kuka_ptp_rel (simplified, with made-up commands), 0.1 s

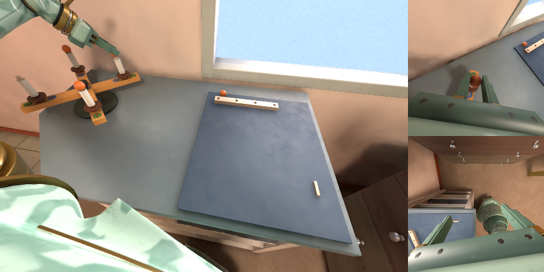R joints 153 73 -113 116 -117 137 -130, 389 -362 257, 0 0 -100, -84 -54 0, 110. L joints 86 90 -64 76 -92 81 -62, 514 601 176, 59 -24 -77, -38 -93 1, 25. Torso joints 246. Base. Head 30 52. Camera 171 38 433, 53 31 -79, 50 -87 0

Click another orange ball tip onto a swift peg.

R: PTP_REL {A1 -0.05, A2 -0.09, A3 0.03, A4 -0.03, A5 0.05, A6 -0.05, A7 0.08}
L: PTP_REL {A1 -0.21, A2 -0.42, A3 -0.11, A4 -0.34, A5 -0.39, A6 0.17, A7 -0.02}
L: GRIP(13.6)
